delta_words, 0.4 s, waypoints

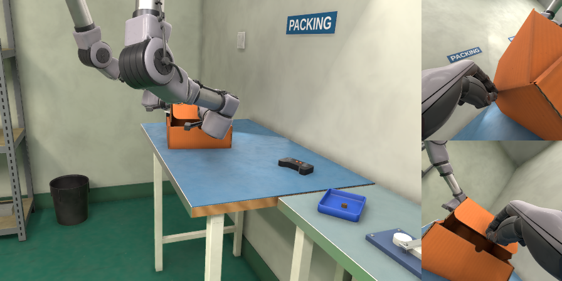R -24 249 1150, -13 57 81, -8 -82 56, 0, tips 14 45 124, 21 53 125, 5 50 125, -12 42 58, -28 40 52. L -54 286 1333, 72 62 -30, -57 78 25, 0, tips 15 -43 123, 21 -52 126, 5 -50 125, -12 -41 60, -27 -39 54. Base. Camera 377, 1 28 96, 100 -4 0

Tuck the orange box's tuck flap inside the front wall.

R left 3 down 11 away 21 tipnear 9 tipright 1t503518492i499492496m500492496r500501499l500501498 L left 16 up 40 near 49 tipaway 0t500497500i500501500r500500499l500500499
